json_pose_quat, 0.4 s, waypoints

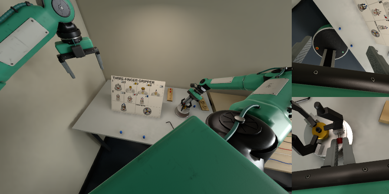R 360 -615 73, 13 62 -78, 95 -30 -8, 10. L 579 -51 469, 0 0 -100, 0 -100 0, 110. Base. Camera 121 -49 706, 56 -38 -73, -57 -82 0
{"right": {"position": [0.360, -0.615, 0.073], "rotation": [0.227, -0.767, -0.547, -0.247], "gripper": 0.010}, "left": {"position": [0.579, -0.051, 0.469], "rotation": [0.002, -1.000, 0.000, 0.001], "gripper": 0.110}, "base": [0.000, 0.000, 0.000]}

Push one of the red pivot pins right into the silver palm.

{"right": {"position": [0.362, -0.606, 0.071], "rotation": [0.229, -0.766, -0.548, -0.245], "gripper": 0.000}, "left": {"rotation": [0.001, -1.000, 0.000, 0.001]}}
